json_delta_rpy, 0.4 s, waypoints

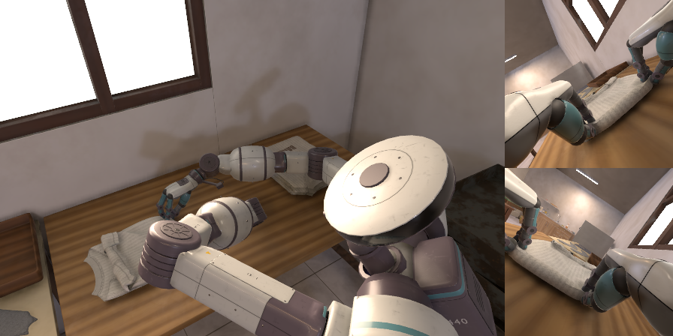R 871 -251 33, 29 44 -85, 46 72 53, 0, tips 22 44 154, 30 65 156, 6 65 155. L 711 -124 32, 43 32 -84, -68 -50 -53, 1, tips 21 -44 154, 29 -66 155, 5 -65 155. Base. Camera 208 575 962, 29 -76 -58, -94 -33 -3

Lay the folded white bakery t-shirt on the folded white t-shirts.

{"right": {"position": {"x": 13.7, "y": 17.7, "z": 151.8}, "rotation": {"roll": -8.2, "pitch": 5.3, "yaw": -0.6}, "thumb": {"thumb_x": 3.0, "thumb_y": 37.1, "thumb_z": -16.0}, "index": {"index_x": -2.5, "index_y": -24.9, "index_z": -11.1}, "middle": {"middle_x": 1.0, "middle_y": -12.2, "middle_z": -6.4}}, "left": {"position": {"x": 14.3, "y": 19.3, "z": 151.1}, "rotation": {"roll": -5.9, "pitch": 8.3, "yaw": -0.4}, "grip": 0.00, "thumb": {"thumb_x": 3.7, "thumb_y": -34.9, "thumb_z": -15.0}, "index": {"index_x": -0.5, "index_y": 23.6, "index_z": -10.9}, "middle": {"middle_x": 1.5, "middle_y": 11.5, "middle_z": -6.4}}, "base": {"forward": 0.0, "left": -0.2, "turn_left": 0.0}}
